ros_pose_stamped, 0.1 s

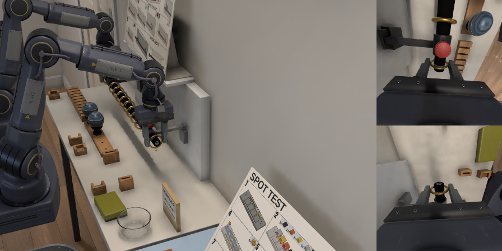R 465 -266 149, 0 0 -100, -100 -1 0, 46. L 460 278 151, 0 0 -100, -100 -2 0, 46. Base. Camera 32 -1609 954, 33 82 -47, 92 -38 -2
right_pose: {position: {x: 0.4655, y: -0.2664, z: 0.1491}, orientation: {x: -0.712, y: 0.702, z: 0.001, w: 0.000}}
right_gripper: {position: 0.0462}
left_pose: {position: {x: 0.4601, y: 0.2782, z: 0.1505}, orientation: {x: 0.712, y: -0.702, z: -0.002, w: 0.001}}
left_gripper: {position: 0.0462}
base: {forward: 0.0000, left: 0.0000, turn_left: 0.000}

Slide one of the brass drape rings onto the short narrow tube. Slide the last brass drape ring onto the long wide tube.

right_pose: {position: {x: 0.4660, y: -0.2655, z: 0.1475}, orientation: {x: -0.712, y: 0.702, z: 0.001, w: 0.000}}
right_gripper: {position: 0.0622}
left_pose: {position: {x: 0.4601, y: 0.2761, z: 0.1503}, orientation: {x: 0.713, y: -0.701, z: -0.001, w: 0.002}}
left_gripper: {position: 0.0622}
